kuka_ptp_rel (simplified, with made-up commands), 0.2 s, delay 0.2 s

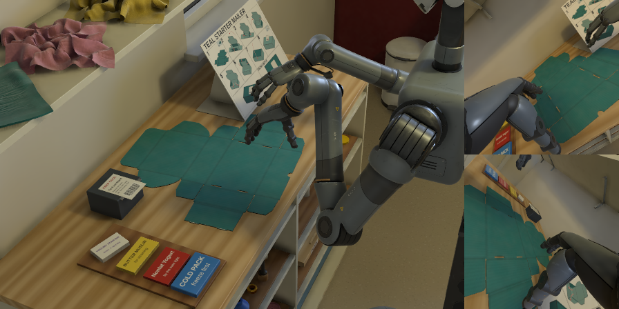R joints 9 36 -6 117 54 -64 -31, 588 -220 133, 34 7 -94, 58 77 27, 96, tips 17 -13 122, 29 106 123, 6 107 125, -18 107 121. L joints 21 15 -35 136 -1 -115 43, 458 81 211, 0 0 -100, -100 0 0, 96, tips 17 13 122, 29 -106 123, 6 -107 125, -18 -107 121. Torso joints 737. Base. Camera -134 1408 1248, 38 -70 -60, -89 -45 -5

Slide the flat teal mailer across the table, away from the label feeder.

R: PTP_REL {A1 0.00, A2 -1.51, A3 0.85, A4 -0.42, A5 1.08, A6 -1.22, A7 -2.84}
L: PTP_REL {A1 -0.05, A2 0.02, A3 -0.03, A4 0.00, A5 -0.02, A6 0.05, A7 0.01}
